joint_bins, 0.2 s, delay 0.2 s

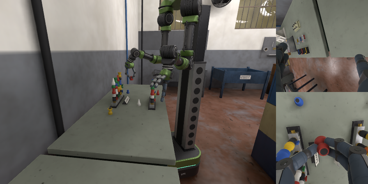R joints -16 -7 115 -17 -81 -148, 439 -142 205, -13 5 -99, -94 30 13, 11, tips 0 -15 144, 12 13 146, -12 14 146. L joints 43 -6 116 0 -105 0, 405 523 242, 52 49 -70, -51 -47 -72, 126, tips 0 75 145, 12 -74 147, -12 -74 147. Torso joints 800. Base. Camera 661 1187 462, -20 -93 -29, -98 21 0

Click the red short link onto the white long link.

97 133 125 117 114 155 0 128 128 128 128 128 128 128 128 128 128 128 128 128 128 128 255 128 128 128 128 128 128 128 128 128 128 128 128 128
